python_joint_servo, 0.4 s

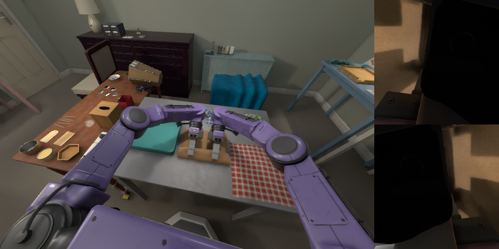R joints 90 -2 52 45 32 -147 6, 436 -46 30, -85 -4 -53, 53 2 -85, 24. L joints 90 7 57 54 23 -140 5, 431 71 29, -85 -3 -53, -53 -2 85, 25. Torso joints 636. Base. Camera 127 18 589, 64 15 -75, 23 -97 0
right.servo_j([1.568, -0.027, 0.915, 0.782, 0.552, -2.565, 0.099])
right.gripper.move(0.024)
left.servo_j([1.578, 0.127, 0.991, 0.943, 0.401, -2.437, 0.079])
left.gripper.move(0.025)
torso.move(0.636)
base.move(0.000, 0.000, 0.000)

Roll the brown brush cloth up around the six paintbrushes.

right.servo_j([1.645, 0.073, 0.988, 0.984, 0.228, -2.270, -0.044])
right.gripper.move(0.031)
left.servo_j([1.622, 0.216, 1.073, 1.099, 0.136, -2.231, 0.015])
left.gripper.move(0.063)
torso.move(0.635)
